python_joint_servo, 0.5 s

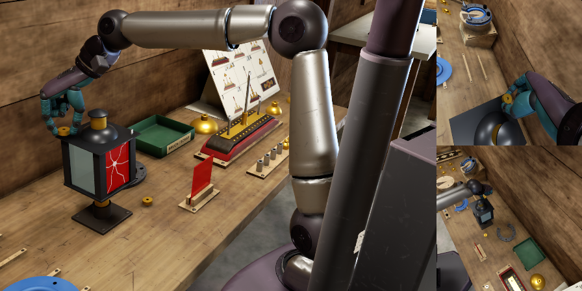R joints 4 23 34 80 10 50 -39, 545 265 231, 0 0 -100, 52 85 0, 10, tips 15 29 125, 16 63 126, 7 44 70, -9 39 64, -21 40 56. Torso joints 575. Camera -295 596 665, 65 -60 -46, -64 -76 8
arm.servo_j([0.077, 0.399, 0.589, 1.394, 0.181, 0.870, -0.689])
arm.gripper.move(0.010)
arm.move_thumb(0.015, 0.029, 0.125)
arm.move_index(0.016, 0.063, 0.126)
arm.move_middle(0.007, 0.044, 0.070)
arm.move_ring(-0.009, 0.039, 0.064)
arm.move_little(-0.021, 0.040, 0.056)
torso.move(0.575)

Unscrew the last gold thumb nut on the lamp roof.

arm.gripper.move(0.000)
arm.move_thumb(0.008, 0.043, 0.122)
arm.move_index(0.023, 0.049, 0.122)
arm.move_middle(0.007, 0.044, 0.069)
arm.move_ring(-0.009, 0.040, 0.064)
